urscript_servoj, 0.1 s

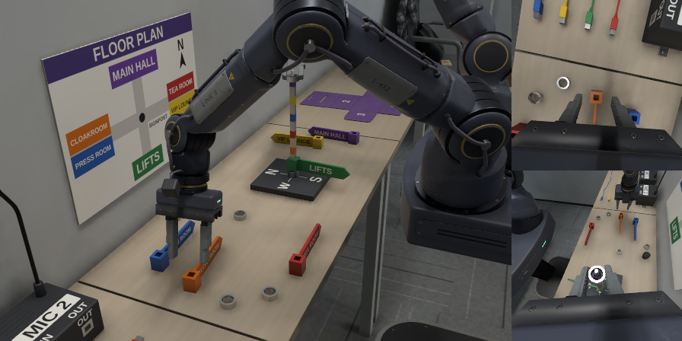R joints -9 35 -5 85 28 75 67, 473 -53 1039, -24 67 -71, 94 33 0, 28. L joints 31 44 16 89 -59 54 -63, 487 422 830, -4 25 -97, 99 13 0, 52. Torso joints 518. Base. Camera 17 1063 1381, 41 -80 -44, -90 -44 -4
servoj([-0.1538, 0.6144, -0.0918, 1.4779, 0.4825, 1.3124, 1.1652]) # right
rq_move(190) # right
servoj([0.5391, 0.7716, 0.2721, 1.5585, -1.0344, 0.9375, -1.1031]) # left
rq_move(135) # left
set_torso([0.518])
set_base([0.000, 0.000, 0.0000])

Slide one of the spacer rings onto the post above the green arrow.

servoj([-0.1259, 0.6655, -0.0909, 1.5173, 0.4888, 1.2415, 1.1003]) # right
rq_move(252) # right
set_base([0.000, 0.000, -0.0002])
